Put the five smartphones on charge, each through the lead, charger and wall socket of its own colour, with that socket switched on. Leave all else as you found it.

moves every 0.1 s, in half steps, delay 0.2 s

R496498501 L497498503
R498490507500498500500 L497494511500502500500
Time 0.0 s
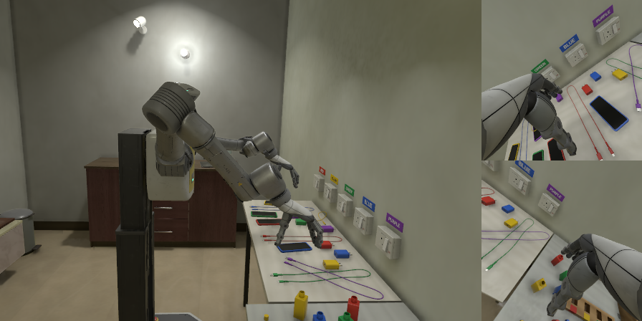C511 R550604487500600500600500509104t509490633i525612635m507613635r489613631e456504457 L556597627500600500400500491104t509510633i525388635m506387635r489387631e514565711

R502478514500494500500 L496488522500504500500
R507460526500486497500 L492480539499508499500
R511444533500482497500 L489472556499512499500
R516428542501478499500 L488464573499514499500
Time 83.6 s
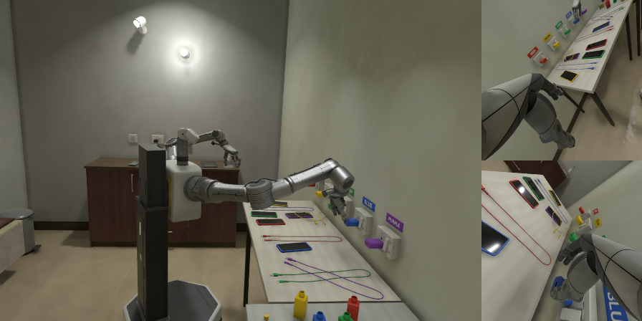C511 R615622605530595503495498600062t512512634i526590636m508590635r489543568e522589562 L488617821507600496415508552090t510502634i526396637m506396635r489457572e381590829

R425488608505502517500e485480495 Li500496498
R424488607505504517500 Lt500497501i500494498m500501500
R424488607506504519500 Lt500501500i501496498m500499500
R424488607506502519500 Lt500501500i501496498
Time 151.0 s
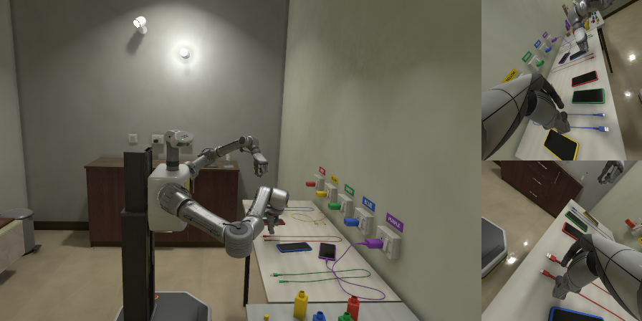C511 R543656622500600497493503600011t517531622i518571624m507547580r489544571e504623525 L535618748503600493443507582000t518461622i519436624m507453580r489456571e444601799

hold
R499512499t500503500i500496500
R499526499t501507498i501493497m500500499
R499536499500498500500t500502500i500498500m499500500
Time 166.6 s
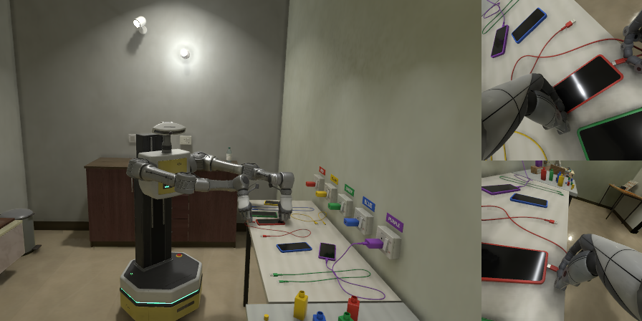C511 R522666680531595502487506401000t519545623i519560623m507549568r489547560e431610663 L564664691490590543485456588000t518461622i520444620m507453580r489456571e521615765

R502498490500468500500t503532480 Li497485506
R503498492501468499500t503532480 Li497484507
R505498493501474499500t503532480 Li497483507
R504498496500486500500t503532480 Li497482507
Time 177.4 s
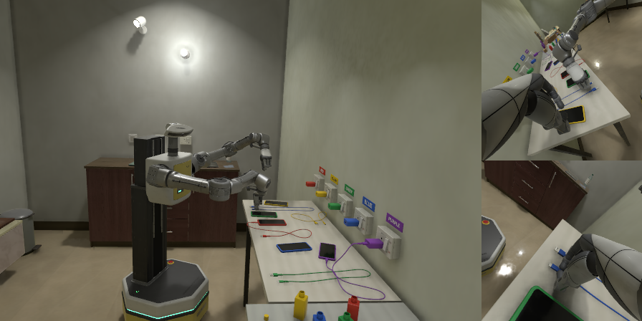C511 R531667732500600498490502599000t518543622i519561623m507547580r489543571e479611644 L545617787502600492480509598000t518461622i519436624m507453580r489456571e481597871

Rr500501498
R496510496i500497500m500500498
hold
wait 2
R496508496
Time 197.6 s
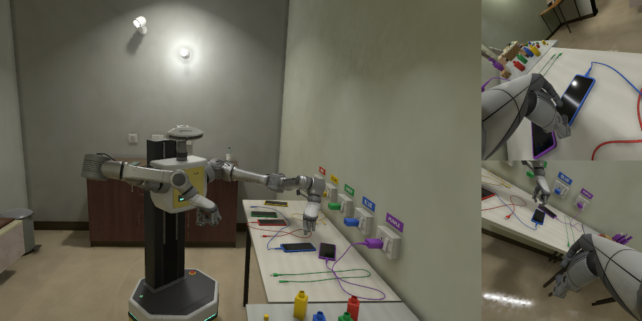C511 R467626564505600506600495494008t517533622i518568623m507547580r489543571e350572575 L586652616500600505531496595010t517468622i518430624m507453580r489456571e558618713

R415462466496460496500
R445474477499472499500
R475488490 L500500503
hold
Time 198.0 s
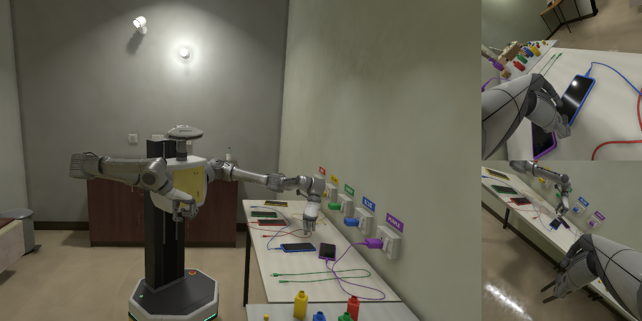C511 R447618556509600503596491525008t517533622i518568623m507547580r489543571e339573580 L586652616500600505531495595010t517468622i518430624m507453580r489456571e558618713

hold
R500498503500500500500
R500498503
hold
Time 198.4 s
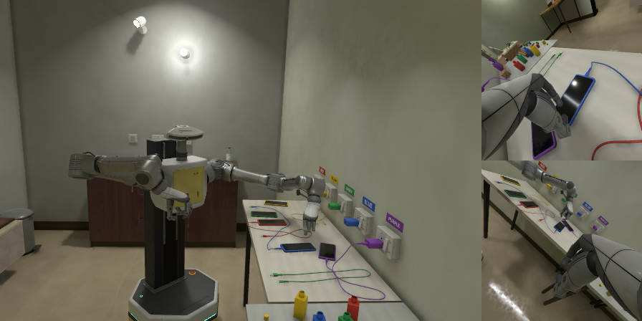C511 R446617555508600503595491528008t517533622i518568623m507547580r489543571e339573580 L586652616500600505531495595010t517468622i518430624m507453580r489456571e558618713

hold
hold
R501498504 L500500506
hold
L501500504
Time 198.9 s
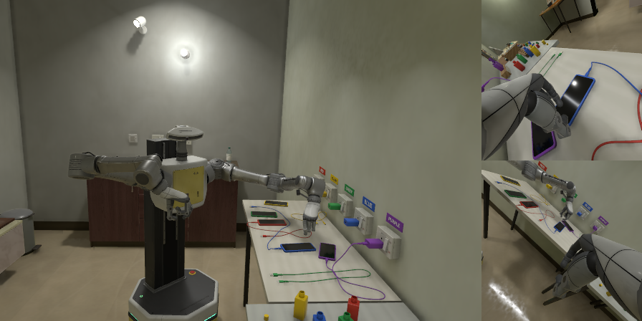C511 R446617555508600503595491528008t517533622i518568623m507547580r489543571e339573580 L586652616500600505531495595010t517468622i518430624m507453580r489456571e558618713

hold
L500498503
hold
B500495503
B500486508
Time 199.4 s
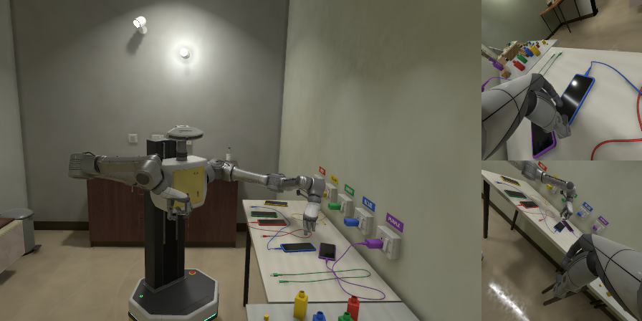C511 R446617555508600503595491528008t517533622i518568623m507547580r489543571e340573580 L586653617500600505531495595010t517468622i518430624m507453580r489456571e558618713

B500475515
B500466521
B500457526
B500450531
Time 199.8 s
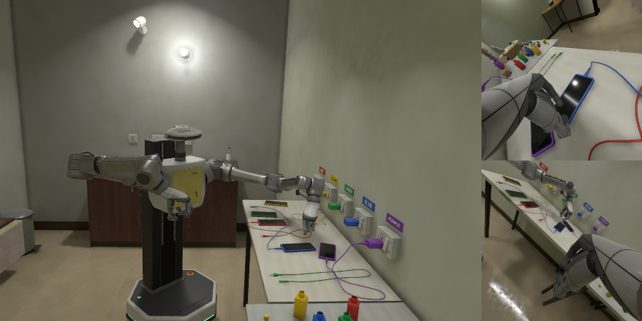C511 R447617551508600503595491531008t517533622i518568623m507547580r489543571e339573570 L585653617500600505528496596010t517468622i518430624m507453580r489456571e551618713

B500443535
B501437538
B501433541
B502431543
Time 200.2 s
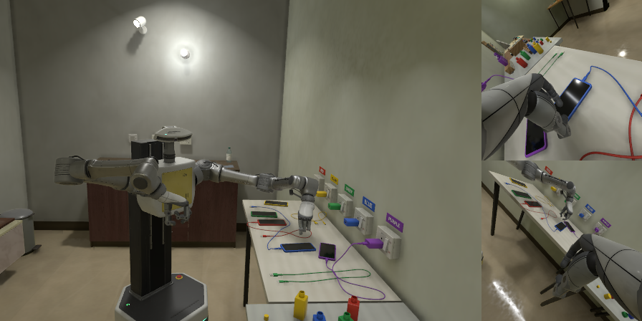C511 R447617539508600504591491540008t517533622i518568623m507547580r489543571e338573546 L578653618499600505519496598010t517468622i518430624m507453580r489456571e535618709

B501431543
B501432542
B501433541
B501437539
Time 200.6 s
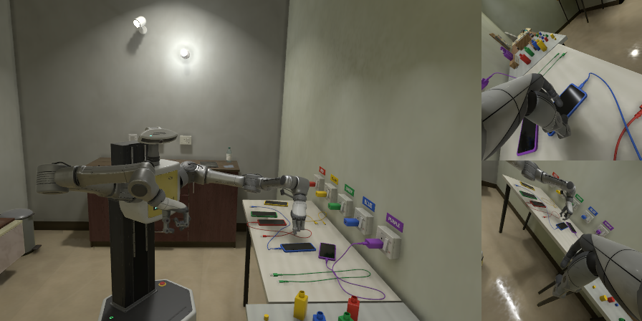C511 R450617522507600505585491551008t517533622i518568623m507547580r489543571e341573516 L570653617499600505506495600010t517468622i518430624m507453580r489456571e516618703

B501442536
B501448532
B500456527
B500465521
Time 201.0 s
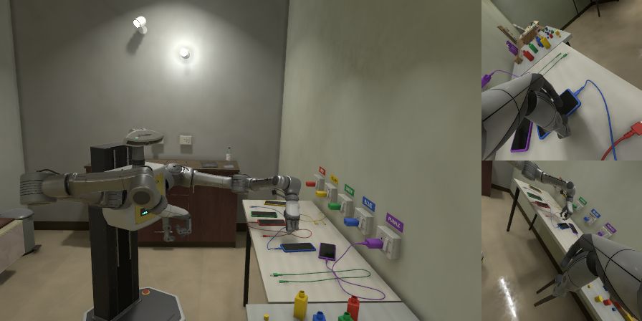C511 R454617508507600506579491561008t517533622i518568623m507547580r489543571e346573491 L563652616499600505495495600010t517468622i518430624m507453580r489456571e500618695

R500496506 B500474516
B500484510
hold
hold
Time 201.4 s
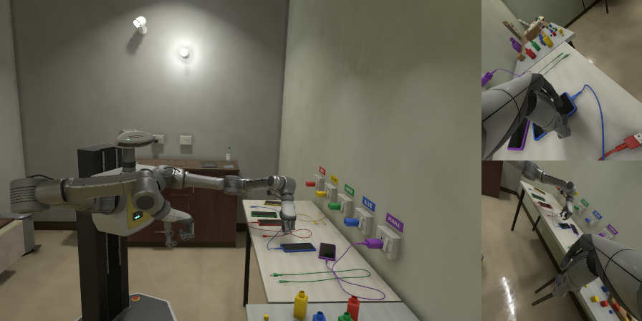C511 R457617501506600506575491565008t517533622i518568623m507547580r489543571e350573479 L559652615498600504489495599010t517468622i518430624m507453580r489456571e493618691

L497498508 B500500500
L492498524
L486500545
L482500581
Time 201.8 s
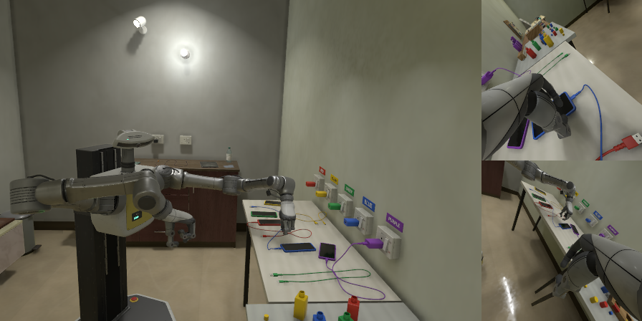C511 R457617501506600506575491566008t517533622i518568623m507547580r489543571e350573479 L559653616498600504489496599010t517468622i518430624m507453580r489456571e492618693

L479500611
L474502626
L471502629
L471500629499502501500
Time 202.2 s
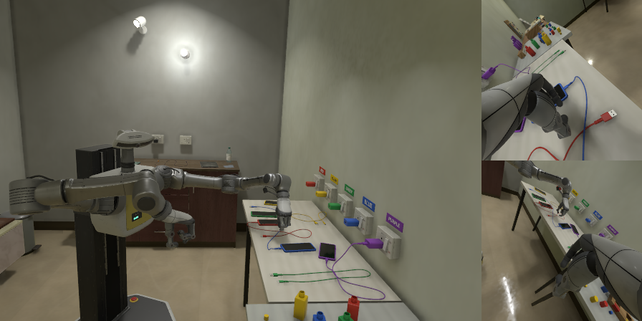C511 R457617501506600506575491565008t517533622i518568623m507547580r489543571e350573479 L555653634499600504489496599010t517468622i518430624m507453580r489456571e487621712

L472500627e453494591
L472502627e449488587
L471500629500500500500e448484582
L472500630
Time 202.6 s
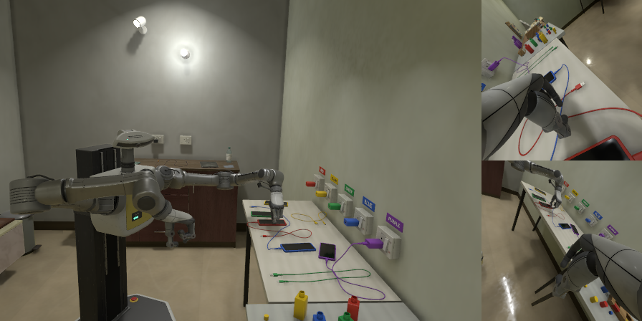C511 R457617501506600506575491565008t517533622i518568623m507547580r489543571e350573479 L549653660499600504490496599010t517468622i518430624m507453580r489456571e477620733

L471500629
L472500627
L472502627
L472502627499500501500
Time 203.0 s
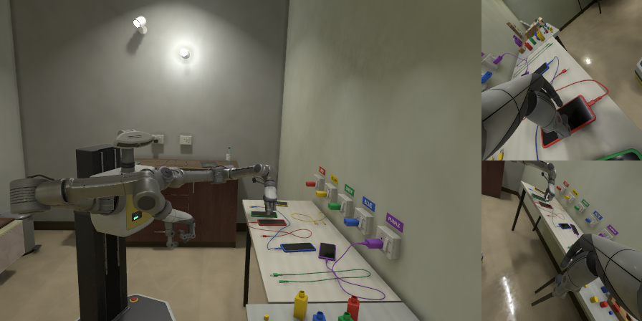C511 R457617501506600506575491565008t517533622i518568623m507547580r489543571e350573479 L543654687500600503489497599010t517468622i518430624m507453580r489456571e464616749

L471500629
L471500629e456470537
L471502626e462470529
L473504619
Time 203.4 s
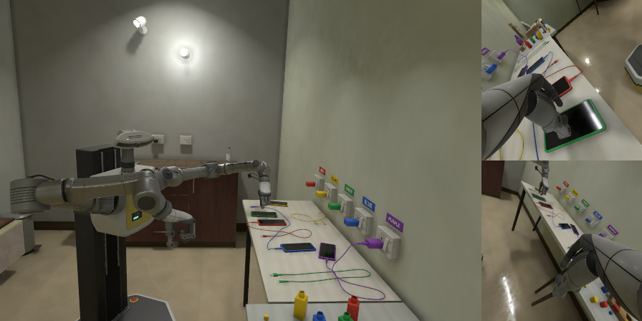C511 R457617501506600506575491565008t517533622i518568623m507547580r489543571e350574479 L537654714500600502489498599010t517468622i518430624m507453580r489456571e452610759

L476506608500502500500
L480510583
L486508556
L491504529
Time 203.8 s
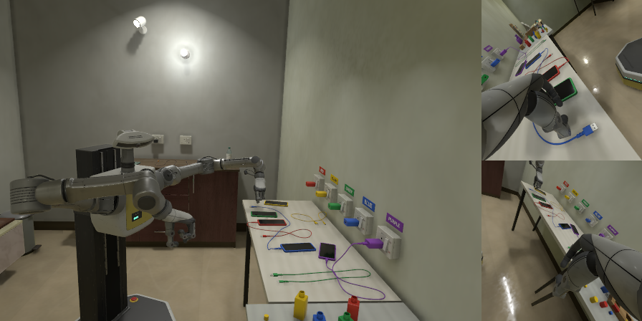C511 R457617501506600506575491565008t517533622i518568623m507547580r489543571e350573479 L531656739500600501490499599010t517468622i518430624m507453580r489456571e446607763

hold
hold
hold
hold
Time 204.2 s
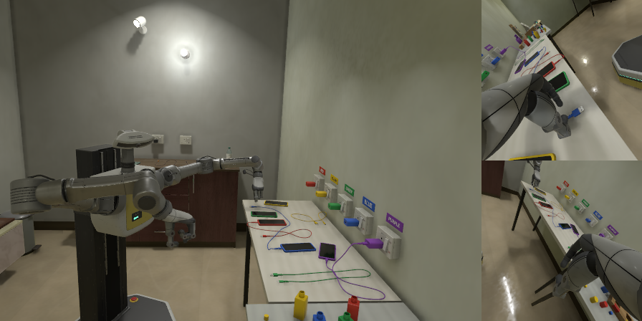C511 R457617501506600506575491565008t517533622i518568623m507547580r489543571e350573479 L530657744500600502490498600010t517468622i518430624m507453580r489456571e446607763

hold
L499496499
hold
hold
hold
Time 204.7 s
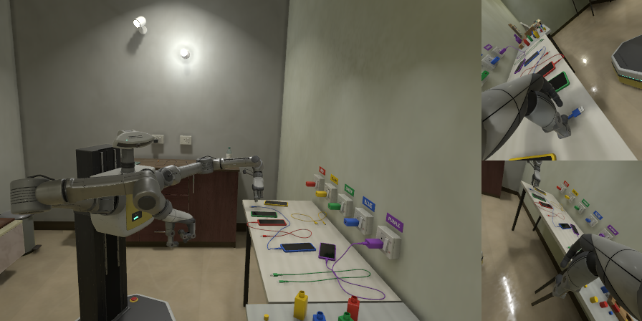C511 R457617501506600506575491565008t517533622i518568623m507547580r489543571e350573479 L530657744500600502490498600010t517468622i518430624m507453580r489456571e446607763

L497512497
L497526497501500499500
L497536497
L499536499
L497530500
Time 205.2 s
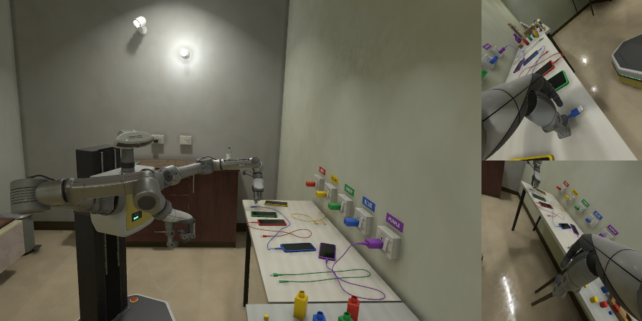C511 R457617501506600506575491565008t517533622i518568623m507547580r489543571e350573479 L530660744500600503490497599010t517468622i518430624m507453580r489456571e446609763

L497522500
L497514500
L499512499
L497512500
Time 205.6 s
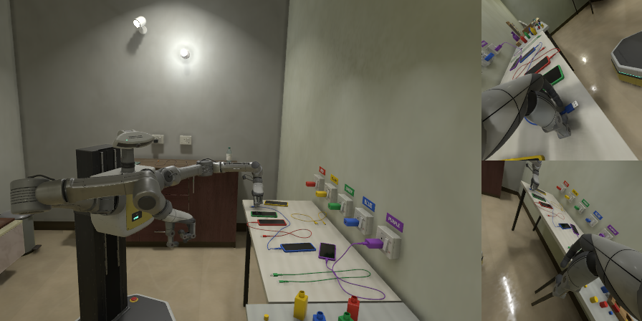C511 R457617501506600506575491565008t517533622i518568623m507547580r489543571e350573479 L530667743500600502490498599010t517468622i518431623m507453580r489456571e446611763

hold
hold
Lt501497500i500501501
L497510503t501496500i500503501
Lt501496500
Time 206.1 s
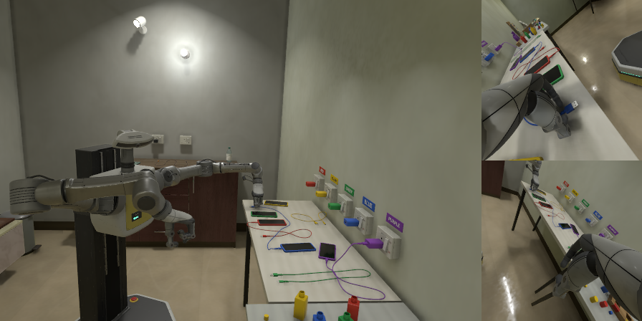C511 R457617501506600506575491565008t517533622i518568623m507547580r489543571e350573479 L530667743500600502490498599009t517468622i518432622m507453580r489456571e446612763

Lt501496501
Lt501496501i500502502
Lt501496501i500502502
Lt501495500i500503501
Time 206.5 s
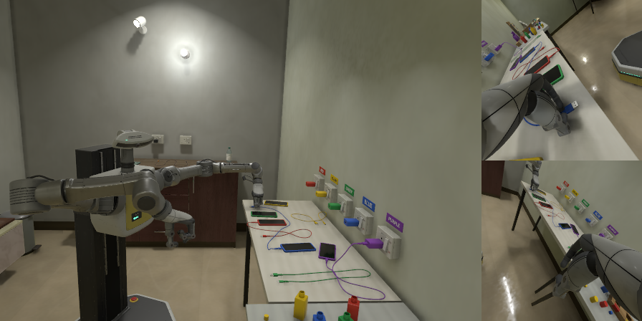C511 R457617501506600506575491565008t517533622i518568623m507547580r489543571e350573479 L530667743500600502490498599003t517463622i519434622m507453580r489456571e446612763

Lt501495500i500503501
Lt501495500i500503501
Lt501496500i500503501
hold
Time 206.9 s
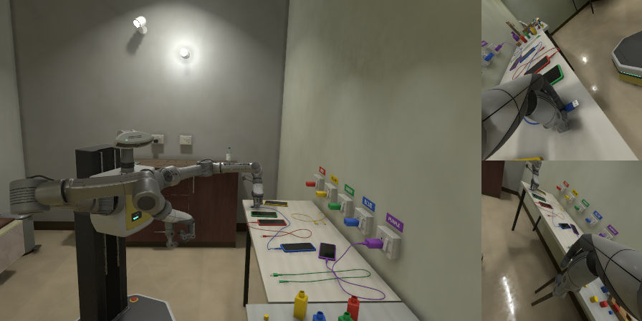C511 R457617501506600506575491565008t517533622i518568623m507547580r489543571e350573479 L530667743500600502490498599000t518458622i519437622m507453580r489456571e446612763

Lt500496498i500503499m500500499
Lt500496498m500500498r500500499
Lm500500498r500500498
L497510503t500496499m500500498
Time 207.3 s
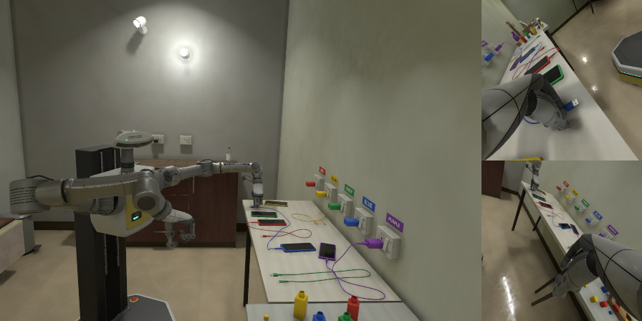C511 R457617501506600506575491565008t517533622i518568623m507547580r489543571e350573479 L530667743500600502490498599000t519456622i519438622m507453580r489456571e446612763

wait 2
L497508503
L497506503
L497504503
L497502503
L497500503
L497498503
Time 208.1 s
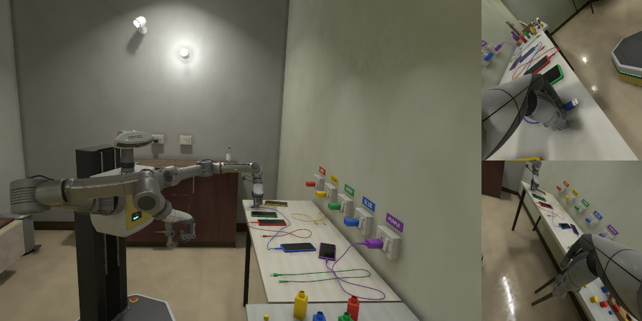C511 R457617501506600506575491565008t517533622i518568623m507547580r489543571e350573479 L530667743500600502490498599000t519455621i519438622m507453577r489456569e446612763

L499496501
L499492501
L497486500t500497499i501504499r500500499
L497480500t500496499m500500499
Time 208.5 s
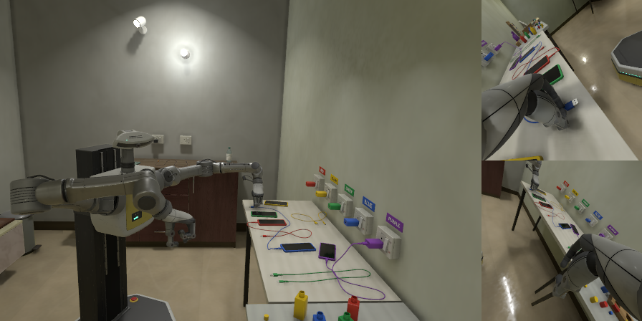C511 R457617501506600506575491565008t517533622i518568623m507547580r489543571e350573479 L530667743500600503490497599000t519455622i519438623m507453577r489456569e446612763

L497476500t500495498i501506498
L499472499t500494497i501506497r500500499
L499470499t500493497i501507497m500500499e506484497
L497476500t500492497i501508496
